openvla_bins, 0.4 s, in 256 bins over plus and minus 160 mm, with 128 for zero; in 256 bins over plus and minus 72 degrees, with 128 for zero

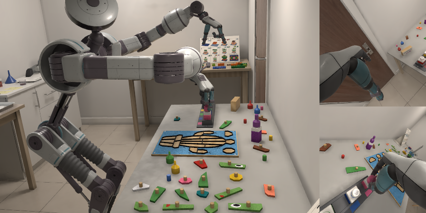R 235 0 1528, 9 95 29, 31 25 -92, 10, tips 19 36 152, 25 78 154, 9 56 78. L 355 -421 1989, 9 95 29, -87 -7 48, 85, tips 22 14 152, 22 -129 153, 9 -54 93. Base. Camera 557, -8 -95 -29

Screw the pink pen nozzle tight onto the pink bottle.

128 128 128 128 130 128 26 117 107 135 126 147 134 128 128 128 128 128 128 128 128 128 144 128 118 129 128 139 130 128 128 128 128 128 128
